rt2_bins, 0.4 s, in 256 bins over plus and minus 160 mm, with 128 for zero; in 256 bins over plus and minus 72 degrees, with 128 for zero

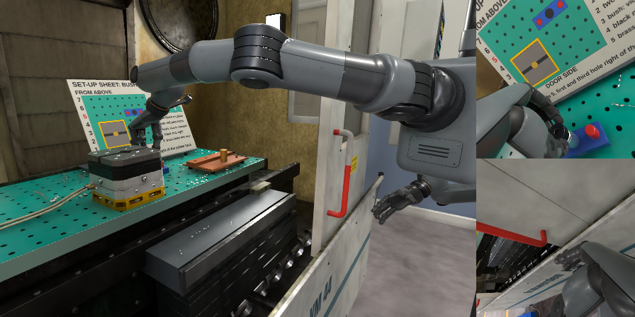R 214 -80 840, -37 92 -8, 78 27 -56, 96, tips 17 -13 122, 29 106 123, 6 107 125, -18 107 121. L 639 562 1029, 0 0 -100, -85 -53 0, 20, tips 17 -27 123, 25 -64 125, 6 -63 124, -14 -43 56. Base. Camera -203 789 1216, 81 -53 -25, -55 -83 -1

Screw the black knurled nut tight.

0 128 128 128 128 128 128 0 128 128 128 128 128 128 128 128 128 128 128 128 128 127 128 128 128 189 191 128 136 130 128 122 129 128 125 129 128 128 128 128 128 128
